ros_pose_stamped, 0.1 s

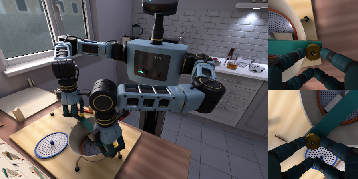R 470 -211 1023, 0 -1 -100, 87 49 0, 19, tips 19 -18 130, 19 18 130, -19 5 127, -19 -5 126. L 539 22 1023, 0 0 -100, 23 97 0, 18, tips 19 17 130, 19 -18 130, -19 -4 127, -19 6 127. Base. Camera 751 203 1422, -78 -36 -51, -44 90 4
right_pose: {position: {x: 0.4695, y: -0.2115, z: 1.0231}, orientation: {x: 0.504, y: 0.864, z: -0.003, w: 0.001}}
right_gripper: {position: 0.0194}
right_thumb: {thumb_x: 0.0189, thumb_y: -0.0181, thumb_z: 0.1299}
right_index: {index_x: 0.0186, index_y: 0.0176, index_z: 0.1302}
right_middle: {middle_x: -0.0186, middle_y: 0.0049, middle_z: 0.1265}
right_ring: {ring_x: -0.0186, ring_y: -0.0055, ring_z: 0.1263}
left_pose: {position: {x: 0.5388, y: 0.0224, z: 1.0230}, orientation: {x: -0.115, y: -0.993, z: 0.000, w: 0.002}}
left_gripper: {position: 0.0183}
left_thumb: {thumb_x: 0.0190, thumb_y: 0.0169, thumb_z: 0.1302}
left_index: {index_x: 0.0186, index_y: -0.0176, index_z: 0.1303}
left_middle: {middle_x: -0.0186, middle_y: -0.0043, middle_z: 0.1267}
left_ring: {ring_x: -0.0186, ring_y: 0.0057, ring_z: 0.1269}
base: {forward: 0.0000, left: 0.0000, turn_left: 0.000}

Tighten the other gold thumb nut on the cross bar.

right_pose: {position: {x: 0.4575, y: -0.2136, z: 1.0233}, orientation: {x: 0.755, y: 0.656, z: 0.001, w: 0.004}}
right_gripper: {position: 0.0036}
right_thumb: {thumb_x: 0.0189, thumb_y: 0.0130, thumb_z: 0.1115}
right_index: {index_x: 0.0186, index_y: -0.0269, index_z: 0.0966}
right_middle: {middle_x: -0.0186, middle_y: -0.0271, middle_z: 0.0995}
right_ring: {ring_x: -0.0186, ring_y: 0.0265, ring_z: 0.1003}
left_pose: {position: {x: 0.5326, y: 0.0110, z: 1.0234}, orientation: {x: -0.425, y: -0.905, z: -0.001, w: 0.003}}
left_gripper: {position: 0.0033}
left_thumb: {thumb_x: 0.0188, thumb_y: -0.0102, thumb_z: 0.1154}
left_index: {index_x: 0.0186, index_y: 0.0220, index_z: 0.1045}
left_middle: {middle_x: -0.0186, middle_y: 0.0227, middle_z: 0.1067}
left_ring: {ring_x: -0.0186, ring_y: -0.0217, ring_z: 0.1067}
base: {forward: 0.0001, left: 0.0000, turn_left: 0.000}
